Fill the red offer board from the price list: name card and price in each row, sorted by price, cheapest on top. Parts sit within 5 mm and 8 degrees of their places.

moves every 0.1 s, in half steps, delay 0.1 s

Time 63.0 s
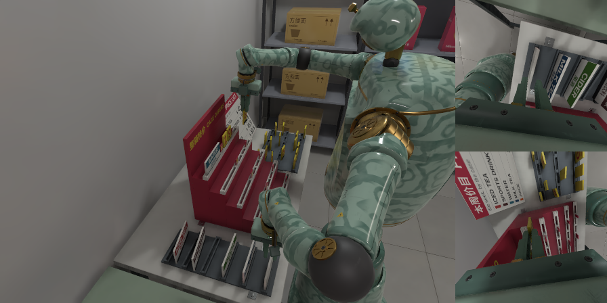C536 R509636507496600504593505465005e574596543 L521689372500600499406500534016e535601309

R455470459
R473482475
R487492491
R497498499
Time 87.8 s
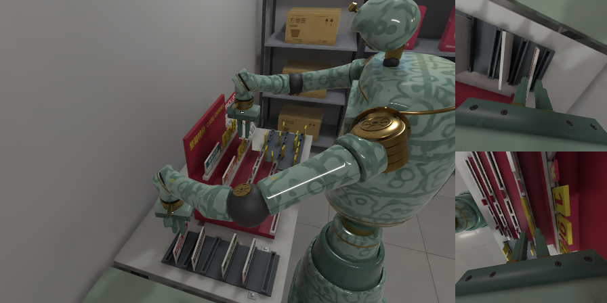C536 R509649480499600501408499540016e562614524 L450689398501600499402501521016e504613354

R542500534499576498500e529482548
R546522538499584498500
R547538540500588500500
R547544540500588500500
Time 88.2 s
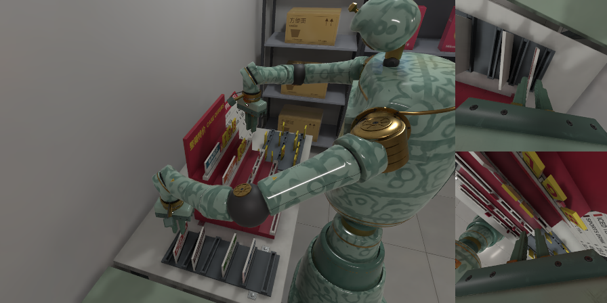C536 R517648487499600501441499581016e568609534 L450689398501600499402501521016e504613354

R547546540499588498500
R547546540499588498500
R547546540500588500500e554514537
R549546539500586500500e555516534
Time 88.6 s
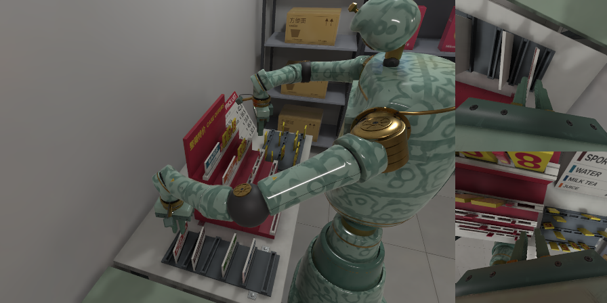C536 R527658495499600501503499600016e579611545 L450689398501600499402501521016e504613354

R549546539500586500500e556514531
R547546540499588498500e556512527
R547546540499588498500
R547546540502588499500
